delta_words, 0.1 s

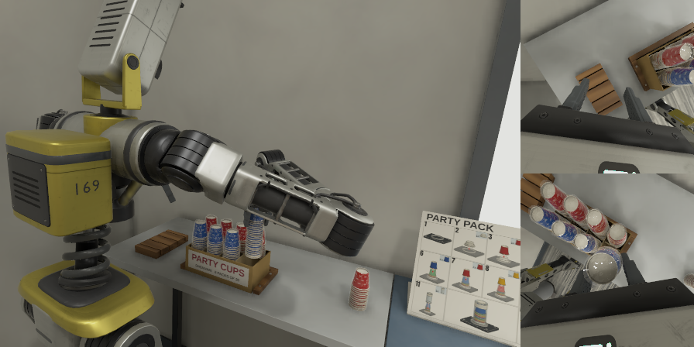R 12 341 877, -12 92 38, 96 1 29, 48. L -302 358 1117, 38 91 16, 40 0 -92, 63. Base. Camera 555, 2 22 98, 100 -7 0

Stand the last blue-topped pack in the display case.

R left 13 down 4 away 8 ccw 1 close 4 L right 0 B500500500
